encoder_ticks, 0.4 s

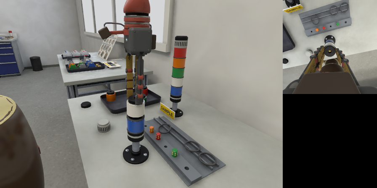R joints 35 2 31 106 1 41 -1, 415 -267 226, -1 1 -100, -56 -83 -1, 43. Torso joints 212. Camera 93 -549 405, 71 58 -39, 63 -77 1
2446,2075,2399,3253,2054,2520,2034,43,212

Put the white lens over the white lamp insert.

2446,2095,2418,3251,2054,2482,2034,34,211
